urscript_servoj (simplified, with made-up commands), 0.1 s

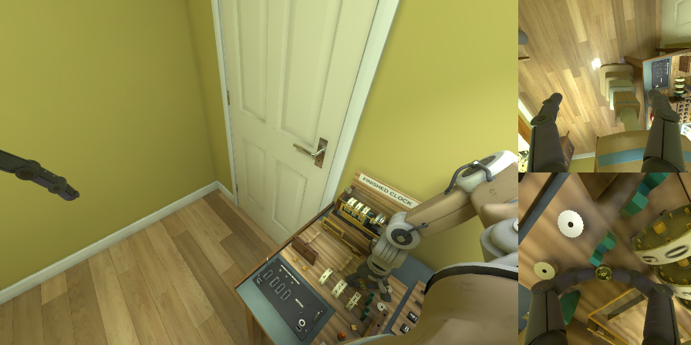R joints 52 70 -122 94 -22 -17 52, 168 -484 -2, 0 0 -100, 56 83 0, 20, tips 0 -20 130, 0 17 130. L joints 148 3 -133 81 -65 63 -111, 400 160 530, 0 0 -100, 0 -100 0, 126, tips 0 75 146, 0 -74 147. Torso joints 670. Base. Head -30 40. Camera 88 -45 740, 66 -38 -65, -50 -87 0
right: servoj([0.9007, 1.2196, -2.1220, 1.6434, -0.3833, -0.2890, 0.9007])
right: rq_move(214)
right: set_thumb([0.000, -0.020, 0.130])
right: set_index([0.000, 0.017, 0.130])
left: servoj([2.5835, 0.0521, -2.3277, 1.4117, -1.1354, 1.0934, -1.9429])
left: rq_move(0)
left: set_thumb([0.000, 0.075, 0.146])
left: set_index([0.000, -0.074, 0.147])
set_torso([0.670])
set_base([0.000, 0.000, 0.0000])
set_head([-0.5195, 0.7003])

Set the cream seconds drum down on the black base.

right: rq_move(247)
right: set_thumb([0.000, -0.016, 0.128])
right: set_index([0.000, 0.013, 0.128])
set_base([0.000, 0.000, 0.0003])
set_head([-0.5176, 0.6998])
